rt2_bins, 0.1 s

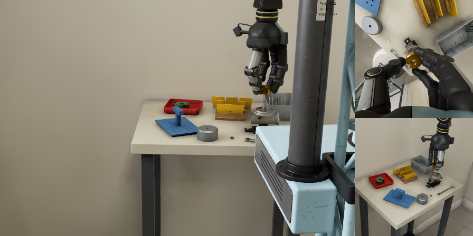R 633 111 1001, 2 -2 -100, 70 -72 3, 40, tips 0 -33 176, 30 8 177, 0 30 178, -30 5 178. Camera -935 483 1426, 95 -8 -31, -8 -100 1

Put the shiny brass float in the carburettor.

0 128 127 128 128 128 128 212 128 128 128 128 128 128 128 128 128 128 128 128
